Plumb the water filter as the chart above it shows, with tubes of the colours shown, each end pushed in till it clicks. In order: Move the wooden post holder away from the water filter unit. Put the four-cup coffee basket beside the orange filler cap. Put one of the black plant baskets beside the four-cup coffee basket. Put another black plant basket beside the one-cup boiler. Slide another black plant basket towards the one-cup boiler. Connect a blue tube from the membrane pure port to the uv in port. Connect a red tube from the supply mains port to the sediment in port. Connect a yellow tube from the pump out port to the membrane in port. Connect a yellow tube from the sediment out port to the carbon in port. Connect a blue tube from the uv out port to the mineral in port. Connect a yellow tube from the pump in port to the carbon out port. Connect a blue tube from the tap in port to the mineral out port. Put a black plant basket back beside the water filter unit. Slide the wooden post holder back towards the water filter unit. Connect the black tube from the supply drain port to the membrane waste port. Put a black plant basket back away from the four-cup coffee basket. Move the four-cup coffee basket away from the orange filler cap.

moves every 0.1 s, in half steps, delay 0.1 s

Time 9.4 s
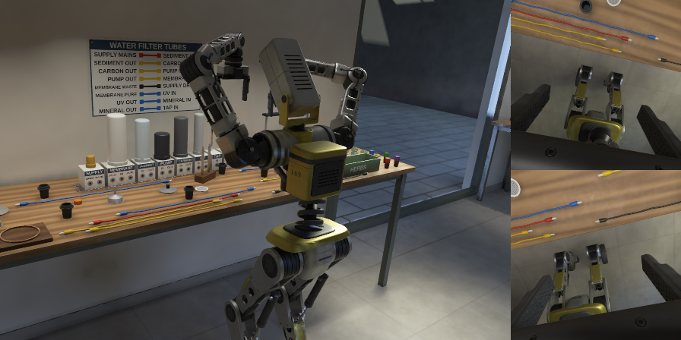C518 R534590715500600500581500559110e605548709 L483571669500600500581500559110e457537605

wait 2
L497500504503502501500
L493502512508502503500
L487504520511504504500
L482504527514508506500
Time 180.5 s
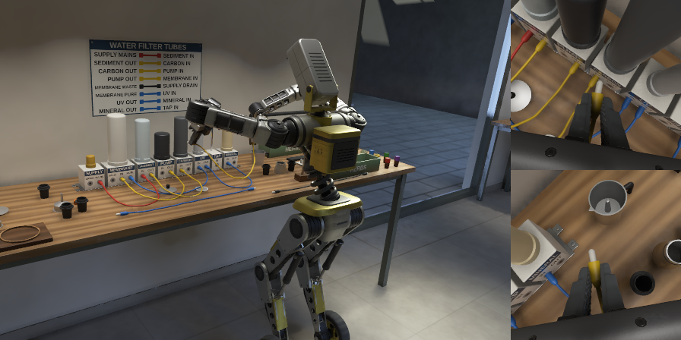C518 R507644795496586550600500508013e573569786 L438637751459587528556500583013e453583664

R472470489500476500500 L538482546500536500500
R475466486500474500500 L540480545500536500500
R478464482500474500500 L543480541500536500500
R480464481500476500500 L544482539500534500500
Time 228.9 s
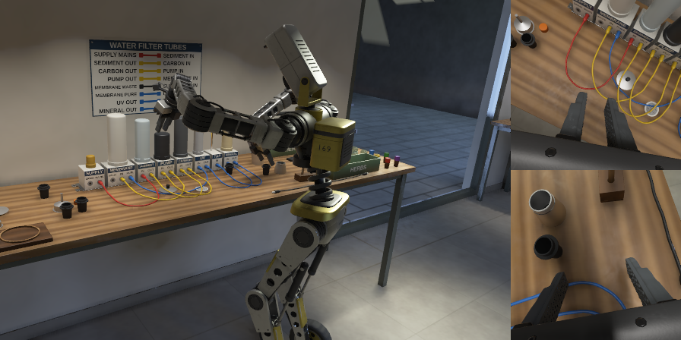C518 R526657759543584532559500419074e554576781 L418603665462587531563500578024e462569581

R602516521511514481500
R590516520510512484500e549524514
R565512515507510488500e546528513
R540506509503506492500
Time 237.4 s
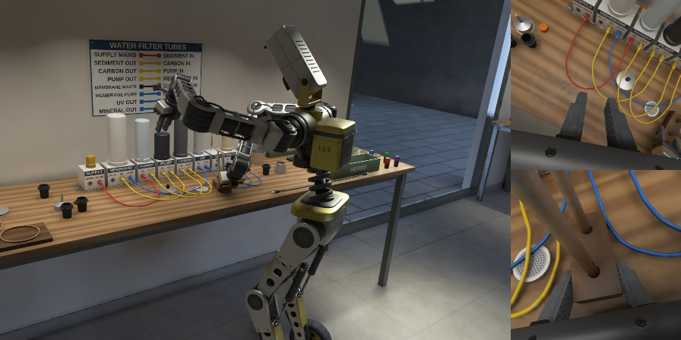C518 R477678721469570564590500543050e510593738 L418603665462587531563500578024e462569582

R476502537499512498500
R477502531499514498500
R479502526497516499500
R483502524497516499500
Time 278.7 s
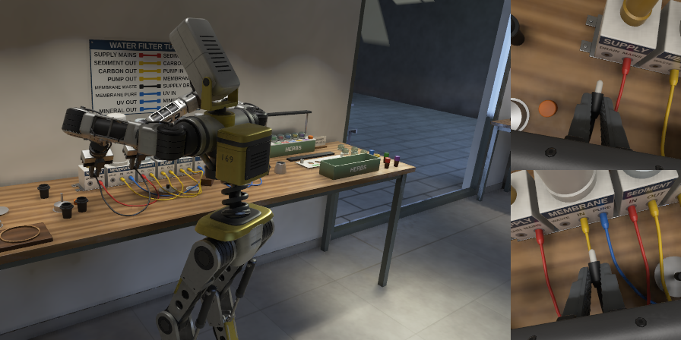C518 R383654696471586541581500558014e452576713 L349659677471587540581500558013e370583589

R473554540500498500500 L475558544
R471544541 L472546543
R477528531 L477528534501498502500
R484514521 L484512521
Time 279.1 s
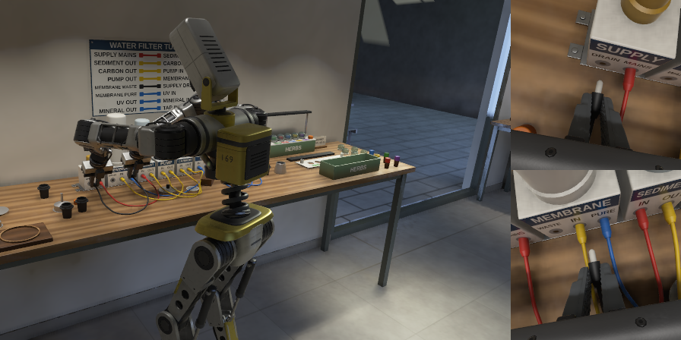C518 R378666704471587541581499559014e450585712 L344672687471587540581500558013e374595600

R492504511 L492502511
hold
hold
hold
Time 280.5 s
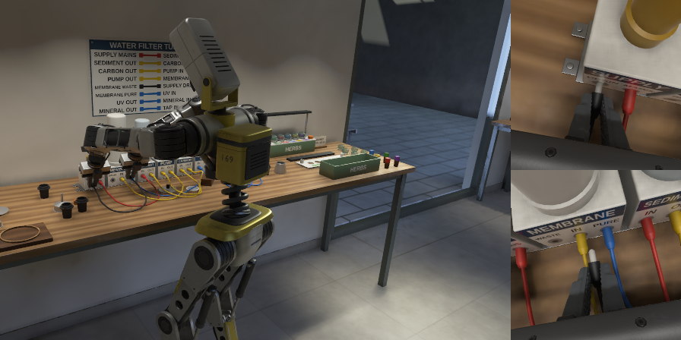C518 R376668707471587541581500559014e450586712 L341674692471587540581500559013e378599607

L487496515
L486494516
L486492516504500503500
L485492519
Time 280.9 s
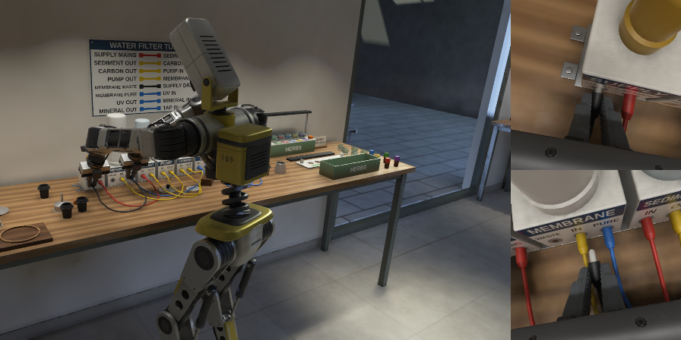C518 R376667707471586541581500559014e450586712 L340674693471587540581500559013e379600608

L481492520507500505500
L478490524
L477490527510500506500
L475488530
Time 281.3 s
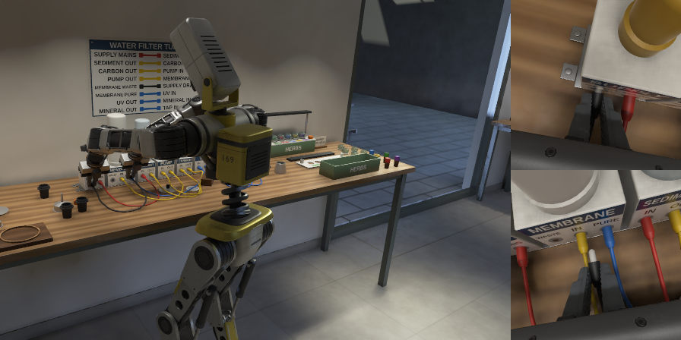C518 R376667706471586541581500559014e450586712 L339674694472587540581500558013e381601610

L475488530510500506500
L473486531511500508500
L499504503500500500500
L500504500
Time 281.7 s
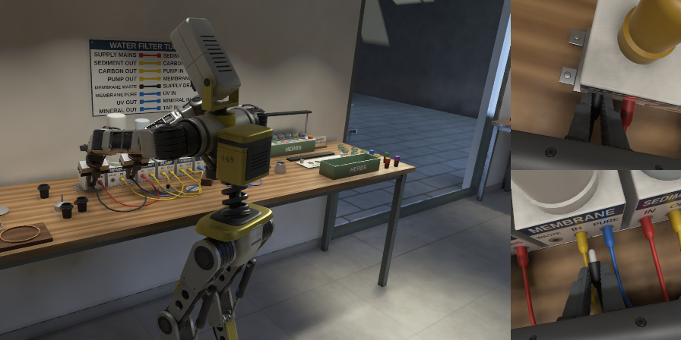C518 R376667706471586541581500559014e450586712 L338674695472587540581499559013e382603612

hold
hold
hold
L498504501
L500502500500500500500
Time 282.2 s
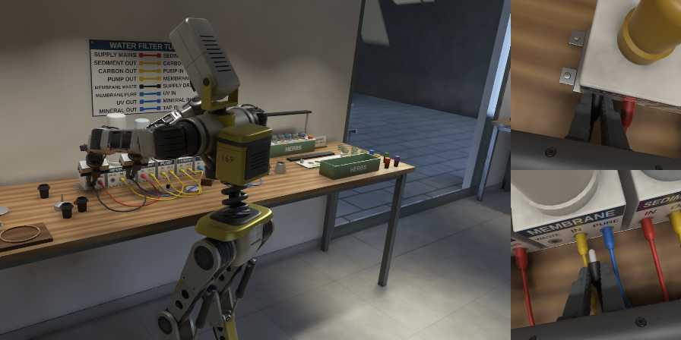C518 R376667707471586541581500559014e450586712 L338674695472587540581499559013e381602611

hold
R499500498
hold
L500502500500500500511
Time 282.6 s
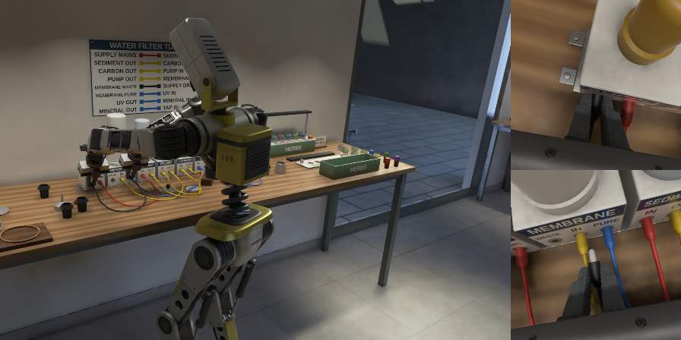C518 R376668707471587541581500559014e450586712 L338674695472587540581499559013e381602611

hold
hold
hold
L500496500
L504488494
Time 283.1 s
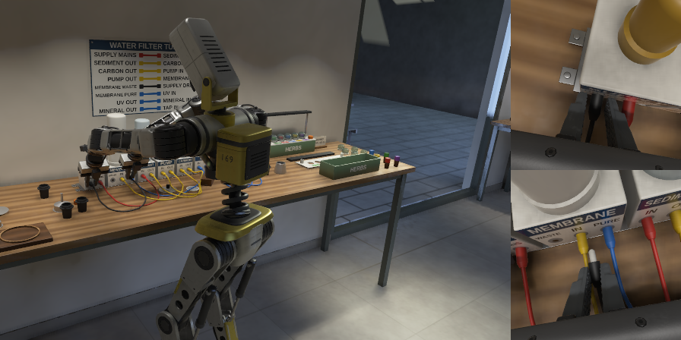C518 R376668707471587541581500559014e450586712 L338675695472587540581499559024e381602611

R499500498 L507476488
R496500487 L513458480
R489504472 L512444474
R480506454 L501446462498500501500
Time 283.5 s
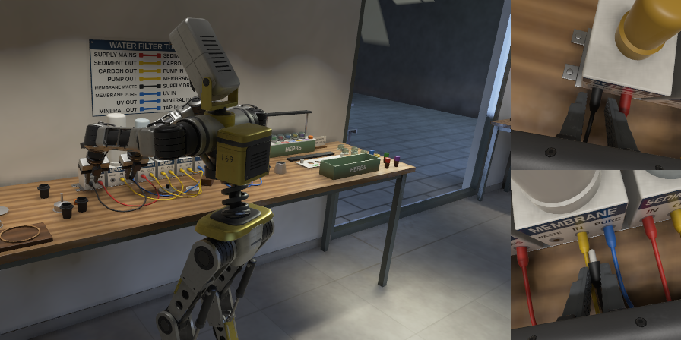C518 R376668706471587541581500559014e449587711 L340669692472587540581499559024e377597606

R473510444 L487458451
R468514462 L473468440
R464518491 L468476435
R461520521 L475484450
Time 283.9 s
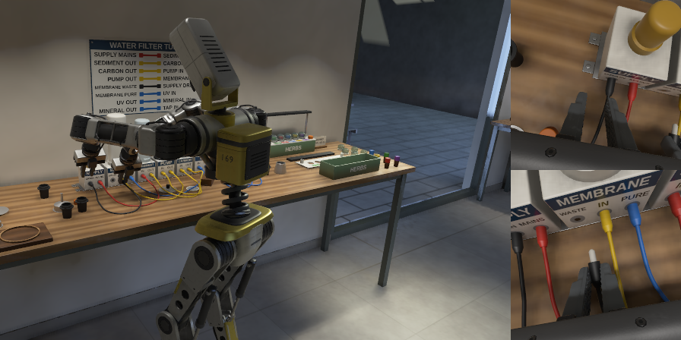C518 R370670696471586541581499559014e443590703 L338659682471587540581500559024e372588594

R464520540 L483490470
R474514537 L494496487
R483508524 L498500496
R493504512
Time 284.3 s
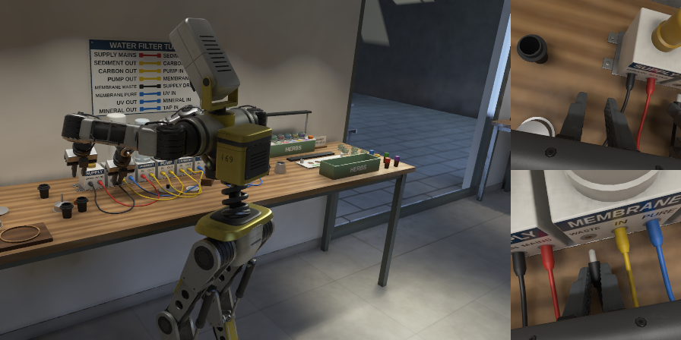C518 R363674702471587541581500559014e441596699 L334657674471587540581500559024e370586586

hold
hold
L500500500
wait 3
L501498502
hold
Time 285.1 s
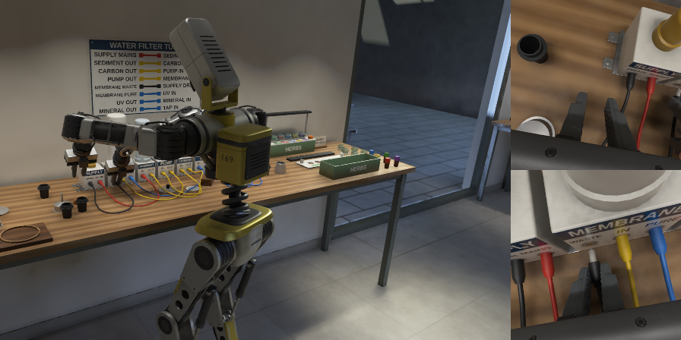C518 R362674704471587541581500559014e441596699 L334657674471587539581500559024e370586587

hold
hold
R498498501
R495498504
R494498505
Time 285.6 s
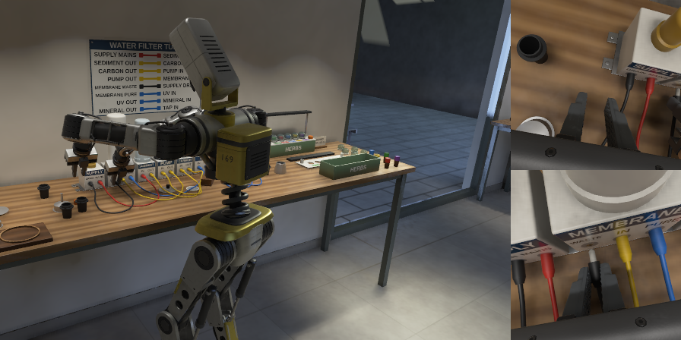C518 R362674704471587541581500559014e441596699 L334657674471587539581500559024e370586587

R494500505
R495500507
R495500509501500502500
R495500509
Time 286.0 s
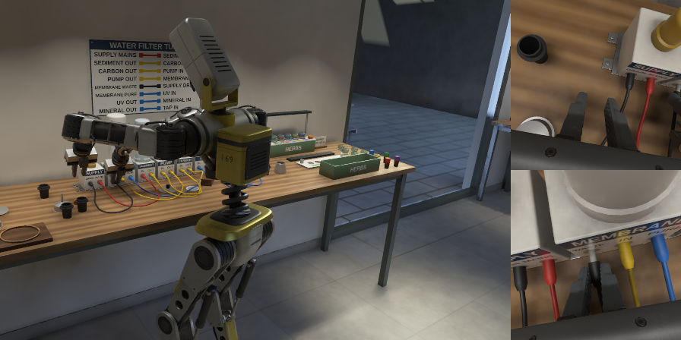C518 R360674706471586541581500559014e441597698 L334657674471587539581500559024e370586587

R495498513
R495496516503502501500
R494496519504502503500 L498502501
R493496521
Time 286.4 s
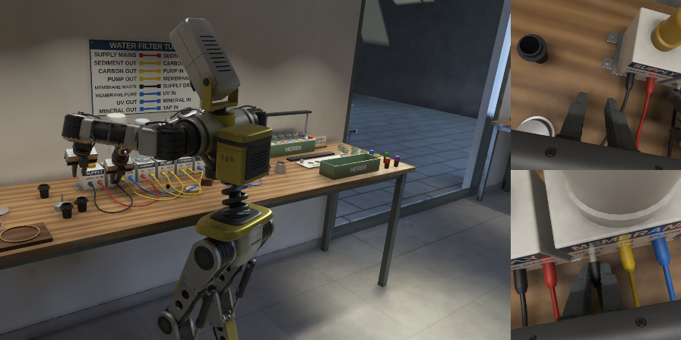C518 R360674706470587541581500559014e441597698 L334656674471587540581500559024e370586587

R494494523504502503500
R493494526
R490494529506502504500
R489494532
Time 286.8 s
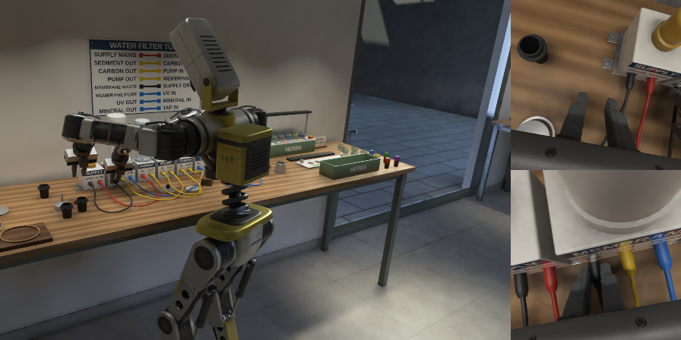C518 R359674707470587540581501559014e441598698 L334656674471587540581500559024e370586587

R489492537509504505500
R486492540
R486490545
R488490544
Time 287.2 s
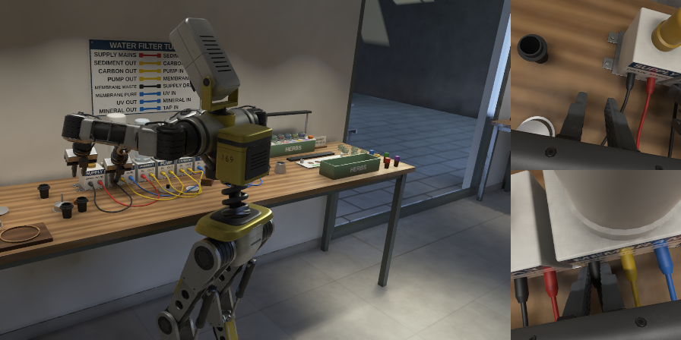C518 R358674708470587540581500559014e440599697 L334656674471587540581500559024e370586587

R485490547510504506500
R484488553
R484488557512504507500
R499504503500500500500
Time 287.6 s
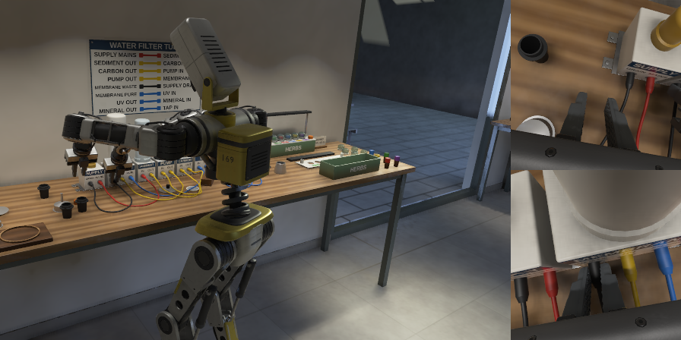C518 R358674708471587540581500559014e440599696 L334656674471587540581500559024e370586587

hold
hold
hold
hold
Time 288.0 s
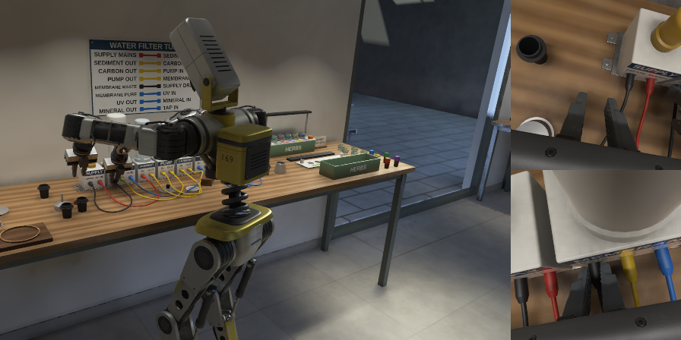C518 R358674709471587540581501559014e440599697 L334656674471587540581500559024e369586587

hold
R500502500
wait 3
R500502500500500500511
hold
hold
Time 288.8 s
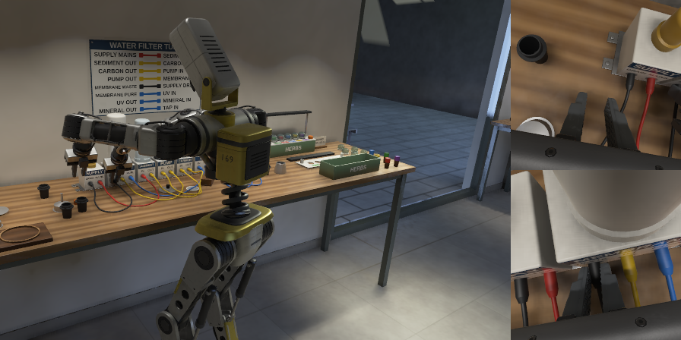C518 R358674709470587540581500559016e440599697 L334657674471587539581500559024e370586587

hold
R500498500 L500500500500500500540
R503490496 L504500494499500498540
R506480490 L506500486496500497533
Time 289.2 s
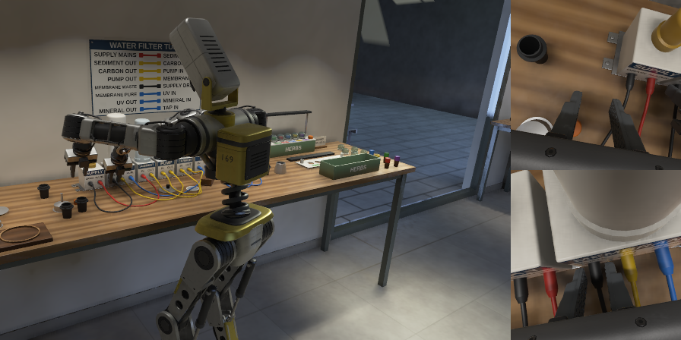C518 R358674708471587540581500559025e440599697 L334657674472587539581500559051e370586587

R510462484 L511500477494500496500
R517448480 L515502468493500495500
R527446491 L520504455489500492500
R537452507 L525504443486500489500
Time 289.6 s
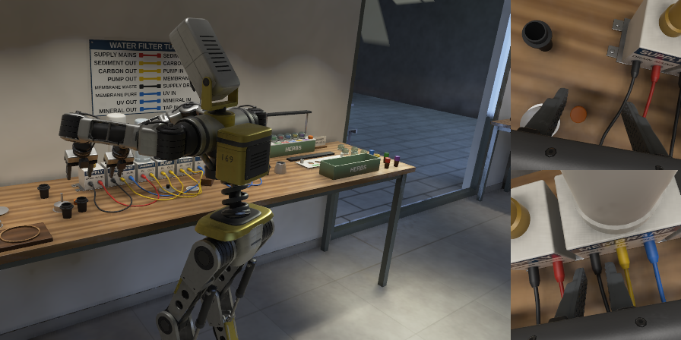C518 R361665705470587540581501559025e442592701 L337657668475590535581500559068e369585583

R554458529 L527504438484500490500
R570462543499500498500 L528504435483500488500
R579464552 L530504434485500487500
R581464552 L527504438486500489500
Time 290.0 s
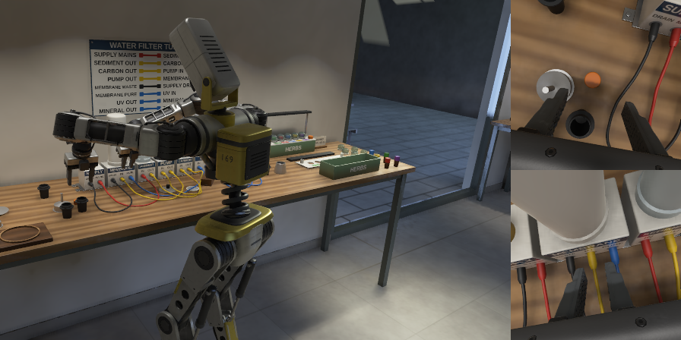C518 R372657711470587540581500559025e451582713 L342658656481595525581500559068e368583575

R581464552 L522504449487500491500
R579466552 L518502460489500492500
R574470551 L514502473493500495500
R566472543 L507500483494500496500
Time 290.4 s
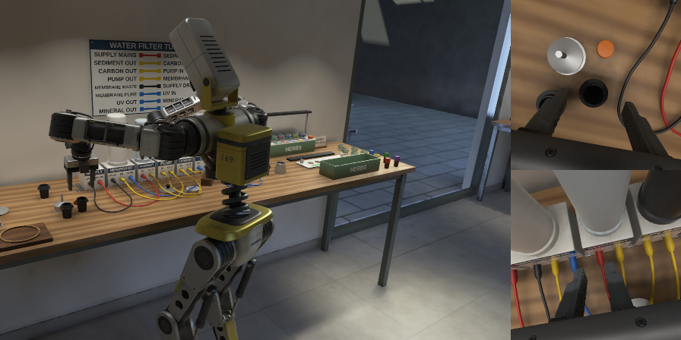C518 R392648723470587540581501559025e469575725 L348658644489598516581500559068e368581568

R549478532 L505500491
R530486521
R513494509
L498500501
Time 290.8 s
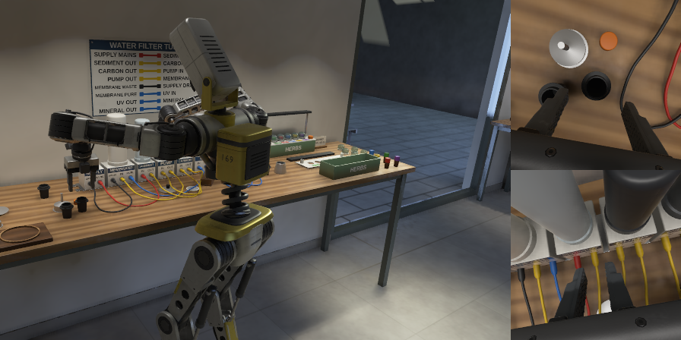C518 R401644730471587540581500559025e481572731 L349658642490599514581500559068e368581567

hold
hold
L499508503
L499520503
L498534505
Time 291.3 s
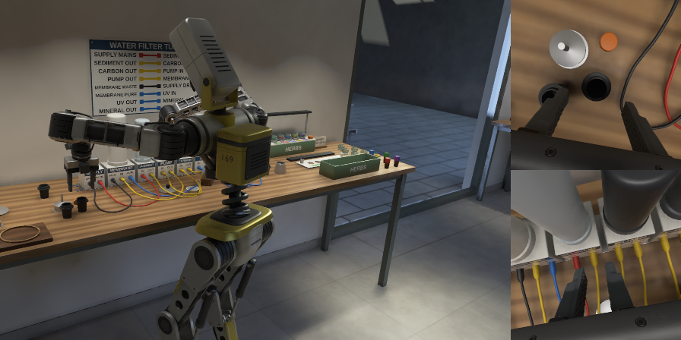C518 R401643730471587540581500559025e482572731 L348659642490599514581500559068e368582568

L495544507e500514513
L495544507
L496542506501498502500
L497532504
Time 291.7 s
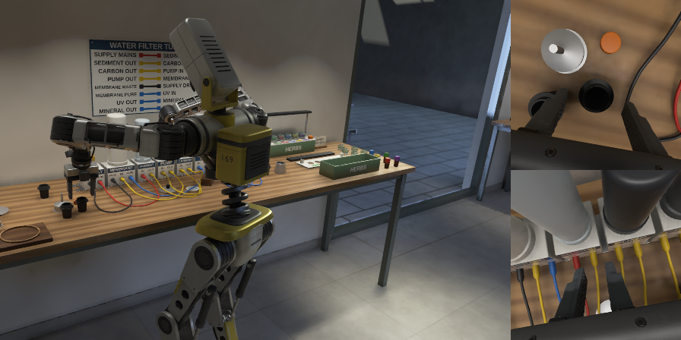C518 R401644730471587540581500559025e482572731 L348668644490599514581500559068e368585571

L498522501
L499510503
hold
hold
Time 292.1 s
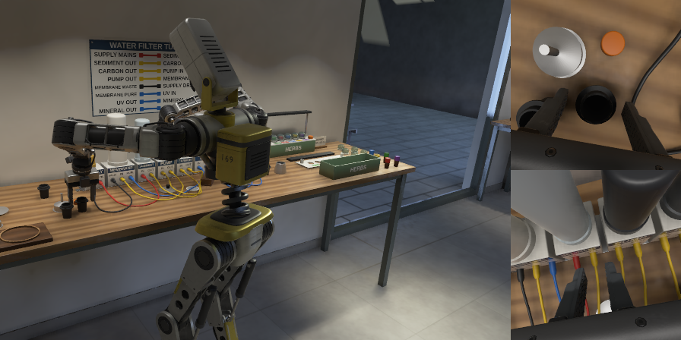C518 R401644730471587540581500559025e482572731 L347673644489598514580500559068e368588573

L500500500500500500497
L499500498500500500496
hold
L500500500500500500497
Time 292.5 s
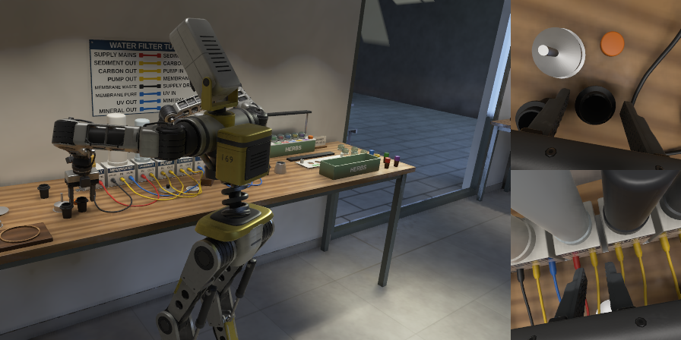C518 R401644730471587540581500559025e482572731 L347673644489598514581500559064e368588573

hold
L500500500500500500497
L500500500
L500500500499500498497
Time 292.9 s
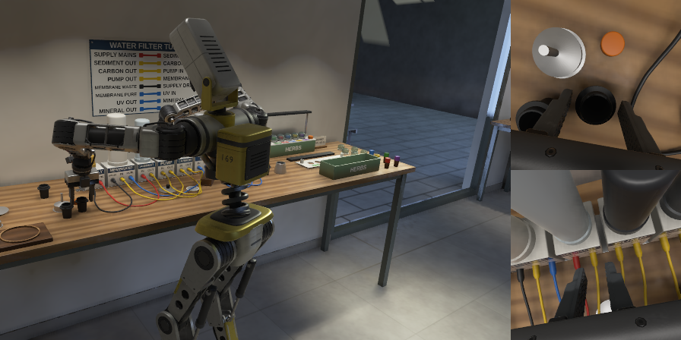C518 R401644730471587540581500559025e482572731 L347673644489598514581500559058e368588573

hold
L500500500500500500497
hold
L500500500500500500497
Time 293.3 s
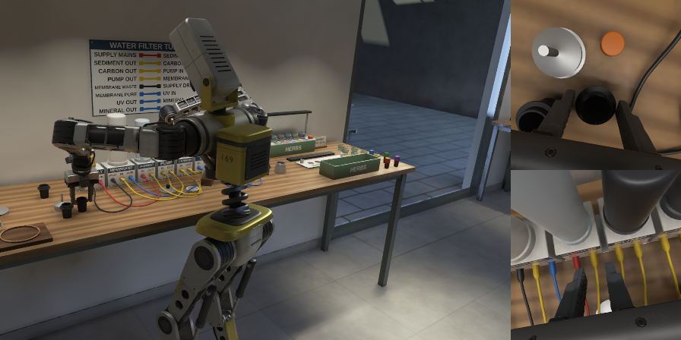C518 R401644730471587540581500559025e482572731 L347673644490598514581500559052e368588573

hold
L500500500500500500497
hold
L500500500500500500497
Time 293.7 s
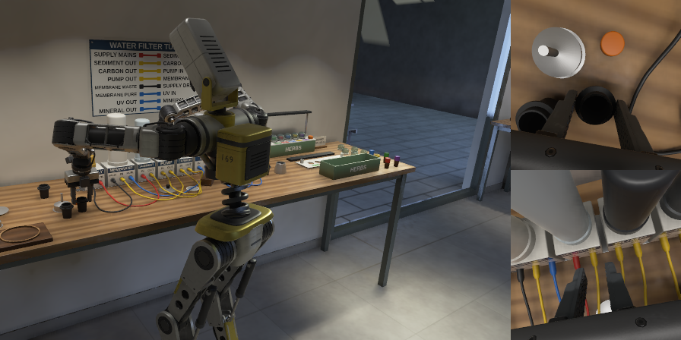C518 R401644730471587540581500559025e482572731 L347673644490598514581500559047e368588573

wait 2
L500486500500502500496
L499470498500502500508
L499456498
L500450500
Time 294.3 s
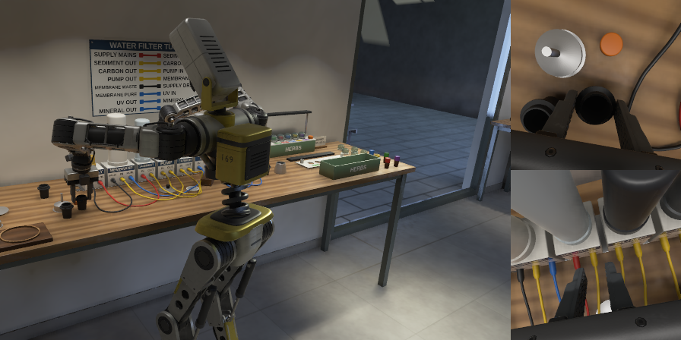C518 R401644730471587540581500559025e482572731 L347670644490598514581500559047e368587572

L500446500
L500446500
L508448503
L520454508
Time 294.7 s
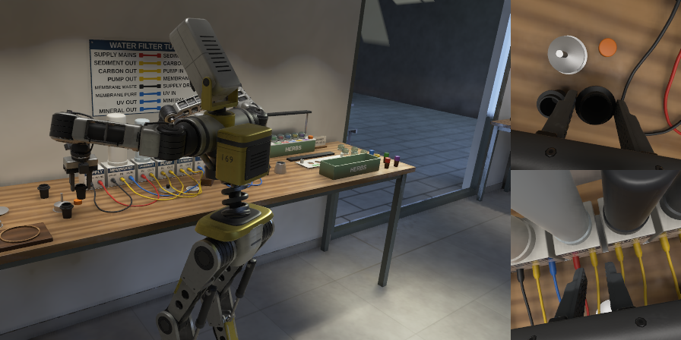C518 R401644730471587540581500559025e482572731 L347658644490598514581500559047e368581569

L540470518e504474507
L562488525
L575498530500500500500
L578498533
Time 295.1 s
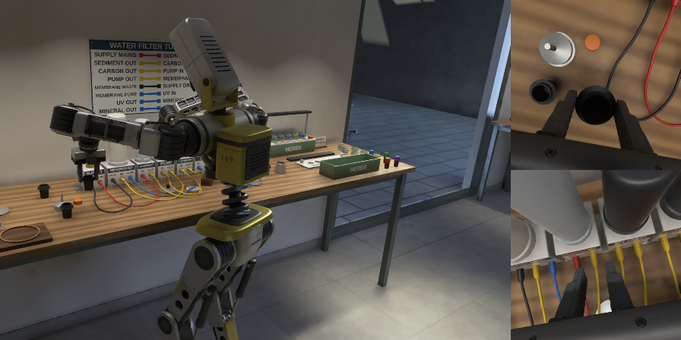C518 R401643730471587540581500559025e482572731 L356651648490598514581500559047e369576571

L581500534
L581500534
L581500534
L581500534
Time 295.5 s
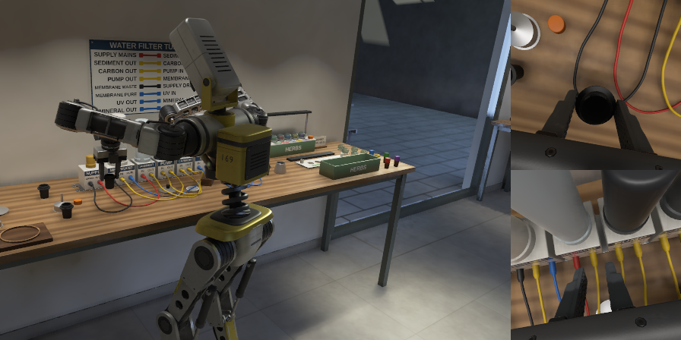C518 R401644730471587540581500559025e482572731 L373651655489598514581500559047e369575579

L581502534e514490556
L581500534
L581500534
L581500534
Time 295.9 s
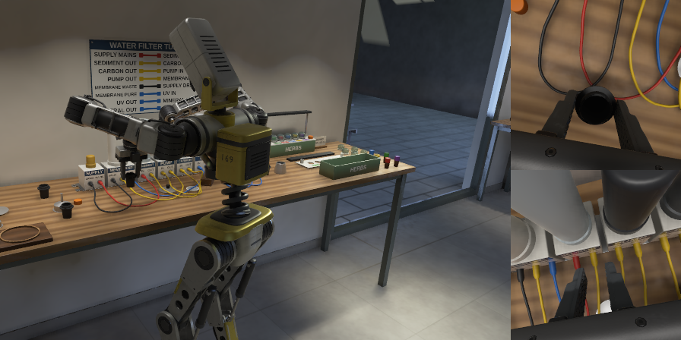C518 R401644730471587540581500559025e482572731 L389651662489598514581500559047e372573591

L580500532
L580500532
L581500534
L581500534
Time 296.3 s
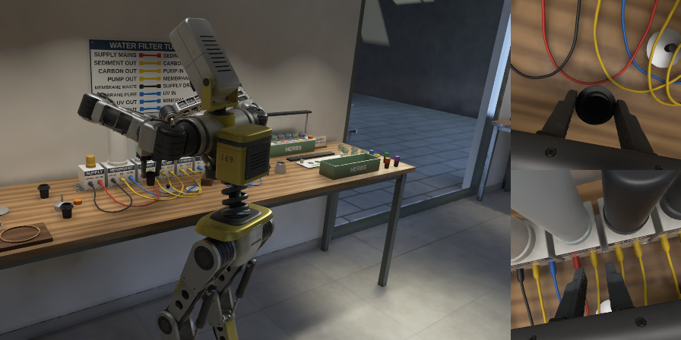C518 R401644730471587540581500559025e482572731 L409651670489598514581500559047e378573605

L581498534
L578500533
L581500534e553500558
L581500534
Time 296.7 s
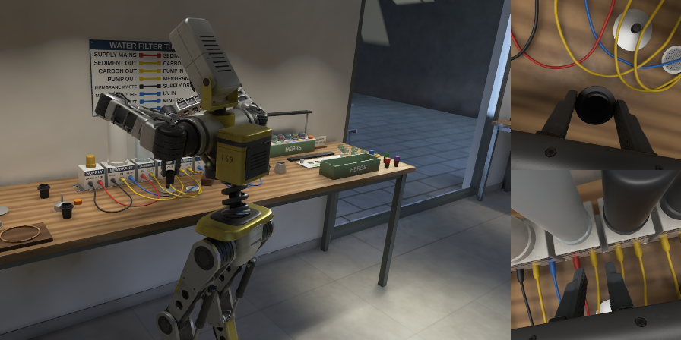C518 R401644730471587540581500559025e482572731 L427651677490598514581500559047e387574618

L575502530
L567508527
R500500500 L545524520
L523542511
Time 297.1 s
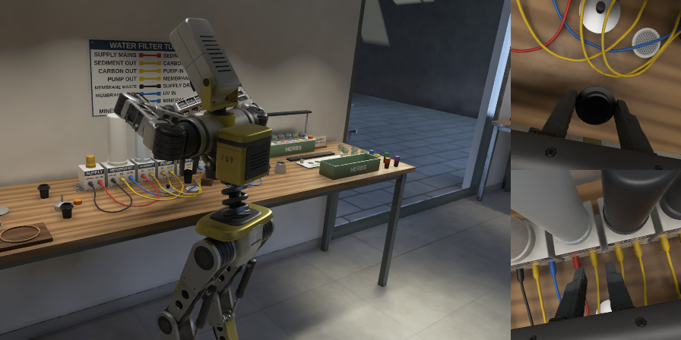C518 R401644730471587540581500559025e482572731 L444652684489598514581500559047e399575630

L508552503
L502554499
L498552501e503538505
L500550500e496550502
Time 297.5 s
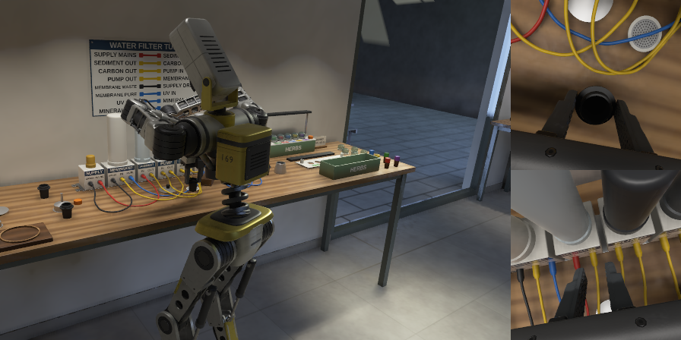C518 R401644730471587540581500559025e482572731 L447663685490598514581500559047e403581633

L500538500e497546499
L498526501e496534497
Re499494498 L500516500e498526496
L500510500500500500514e499520498
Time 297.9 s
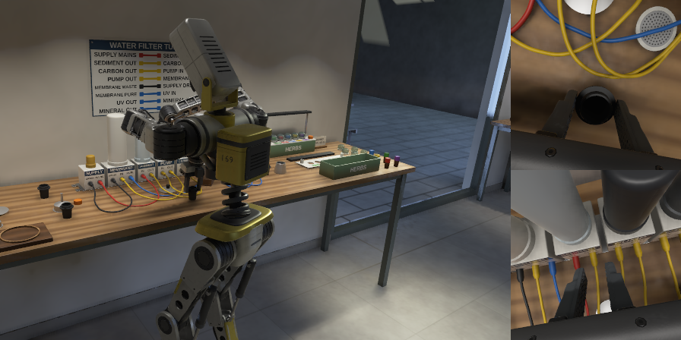C518 R401644730471587540581500559025e482573731 L447671686490598514581500559047e402591633

Le499508498
hold
hold
hold
